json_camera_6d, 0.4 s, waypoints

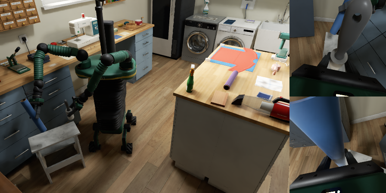R -853 159 1544, -4 98 -18, -93 3 37, 49. L -634 135 1671, -72 64 27, -37 -68 63, 51. Base. Camera 1785, 0 -82 -57
{"right": {"position": [-0.853, 0.159, 1.544], "rotation": [-0.370, -0.181, -0.911, -0.928, 0.027, 0.371], "gripper": 0.049}, "left": {"position": [-0.634, 0.135, 1.671], "rotation": [-0.590, -0.347, -0.729, -0.373, -0.684, 0.627], "gripper": 0.051}, "base": [0.000, 0.000, 0.000]}

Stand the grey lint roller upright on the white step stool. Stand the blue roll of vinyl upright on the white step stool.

{"right": {"position": [-0.891, 0.219, 1.593], "rotation": [-0.153, -0.184, -0.971, -0.980, -0.097, 0.173], "gripper": 0.039}, "left": {"position": [-0.684, 0.207, 1.754], "rotation": [-0.675, -0.550, -0.491, -0.104, -0.588, 0.802], "gripper": 0.041}, "base": [0.000, 0.000, 0.000]}
